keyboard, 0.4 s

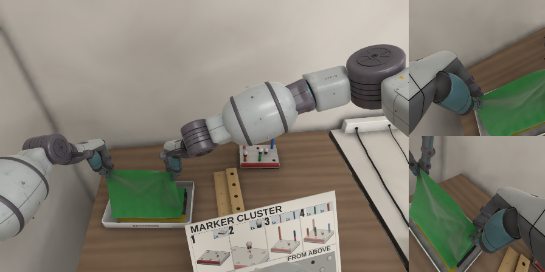R -150 735 640, -16 98 -13, -40 5 92, 0, tips 22 51 151, 31 69 154, 6 67 153. L -368 712 647, 20 98 -1, -3 0 -100, 0, tips 19 -49 153, 29 -63 155, 6 -60 154. Base. Camera 931, -4 66 75, 100 6 0

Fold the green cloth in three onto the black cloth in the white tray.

R> d1 f12 w22 L> d1 f12 w23
